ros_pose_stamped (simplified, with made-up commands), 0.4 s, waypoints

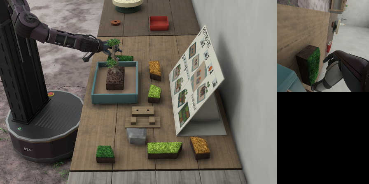R 583 -91 60, 80 20 -56, -24 97 0, 45, tips 13 -1 104, 13 79 105, 5 36 63, -8 34 56, -18 33 50. Base. Camera 1196 -1496 957, -28 76 -59, 94 33 -2
pose: {position: {x: 0.5829, y: -0.0910, z: 0.0597}, orientation: {x: -0.106, y: 0.877, z: 0.057, w: 0.464}}
gripper: {position: 0.0454}
thumb: {thumb_x: 0.0127, thumb_y: -0.0005, thumb_z: 0.1044}
index: {index_x: 0.0127, index_y: 0.0788, index_z: 0.1052}
middle: {middle_x: 0.0049, middle_y: 0.0363, middle_z: 0.0627}
ring: {ring_x: -0.0082, ring_y: 0.0341, ring_z: 0.0558}
little: {little_x: -0.0180, little_y: 0.0333, little_z: 0.0498}
base: {forward: 0.0000, left: 0.0000, turn_left: 0.000}

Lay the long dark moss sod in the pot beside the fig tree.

pose: {position: {x: 0.5813, y: -0.0902, z: 0.0367}, orientation: {x: -0.105, y: 0.878, z: 0.057, w: 0.464}}
gripper: {position: 0.0453}
thumb: {thumb_x: 0.0126, thumb_y: -0.0004, thumb_z: 0.1044}
index: {index_x: 0.0128, index_y: 0.0789, index_z: 0.1052}
middle: {middle_x: 0.0049, middle_y: 0.0363, middle_z: 0.0628}
ring: {ring_x: -0.0082, ring_y: 0.0342, ring_z: 0.0559}
little: {little_x: -0.0176, little_y: 0.0336, little_z: 0.0499}
base: {forward: -0.0001, left: 0.0001, turn_left: 0.000}
